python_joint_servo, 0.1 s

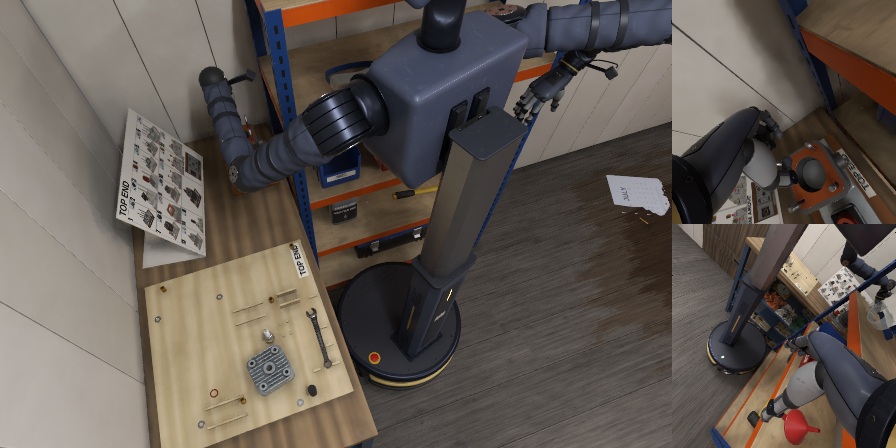R joints 72 143 -118 115 123 -70 -132, 17 -466 242, 0 0 -100, 13 99 0, 96, tips 15 -12 123, 21 106 124, 4 106 125, -13 107 122, -28 104 102. L joints 37 25 -23 78 39 -72 -3, 639 233 202, -8 -3 -100, -94 33 7, 19, tips 17 -23 106, 17 -70 108, 6 -44 74, -10 -40 66, -21 -40 60. Torso joints 931. Base. Camera -428 561 1135, 46 -30 -83, -59 -81 -4
right.servo_j([1.259, 2.495, -2.058, 2.014, 2.154, -1.217, -2.301])
right.gripper.move(0.096)
right.move_thumb(0.015, -0.012, 0.123)
right.move_index(0.021, 0.106, 0.124)
right.move_middle(0.004, 0.106, 0.125)
right.move_ring(-0.013, 0.107, 0.122)
right.move_little(-0.028, 0.104, 0.102)
left.servo_j([0.637, 0.434, -0.399, 1.359, 0.680, -1.252, -0.056])
left.gripper.move(0.019)
left.move_thumb(0.017, -0.023, 0.106)
left.move_index(0.017, -0.070, 0.108)
left.move_middle(0.006, -0.044, 0.074)
left.move_ring(-0.010, -0.040, 0.066)
left.move_little(-0.021, -0.040, 0.060)
torso.move(0.931)
base.move(0.000, 0.000, 0.000)

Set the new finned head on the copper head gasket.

left.servo_j([0.630, 0.438, -0.378, 1.443, 0.596, -1.323, 0.119])
left.move_thumb(0.016, -0.023, 0.106)
left.move_index(0.016, -0.070, 0.108)
left.move_middle(0.006, -0.044, 0.073)
left.move_little(-0.022, -0.039, 0.059)
